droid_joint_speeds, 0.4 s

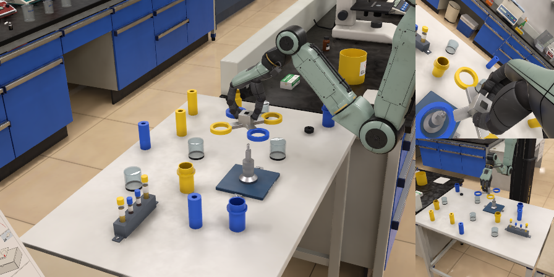R joints -17 4 131 4 -98 -6, 507 164 1036, 1 -1 -100, 91 42 0, 32, tips 20 30 148, 30 81 150, 8 81 150, -14 52 67. Torso joints 741. Base. Camera -586 1250 1755, 68 -58 -46, -66 -75 -3

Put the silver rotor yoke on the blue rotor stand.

[-0.34, -0.19, 0.12, -0.23, 0.09, 0.27, 0.85, 0.000, 0.000, 0.000, 0.000, 0.000, 0.000, 0.000, 0.000, 0.000, 0.000, 0.000, 0.000, 0.000, 0.000, 0.000, 0.000]
